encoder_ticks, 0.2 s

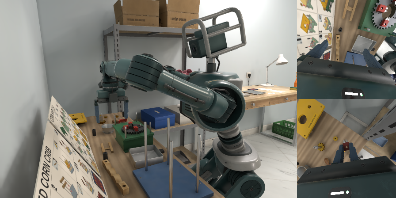R joints 111 61 -112 65 -88 63 17, 609 -521 166, 48 -11 -87, -23 -97 -1, 17. L joints 120 32 -106 95 -65 88 -1, 460 129 202, 0 0 -100, -87 -50 0, 110. Torso joints 304. Base. Camera 228 887 455, 10 -97 -22, -100 -9 -2
3316,2738,776,2783,1052,2769,2245,17,3410,2414,838,3130,1307,3050,2034,110,304,0,0,2048

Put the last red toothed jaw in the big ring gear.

3316,2737,775,2783,1051,2770,2246,0,3411,2414,838,3132,1307,3049,2034,110,304,0,0,2050
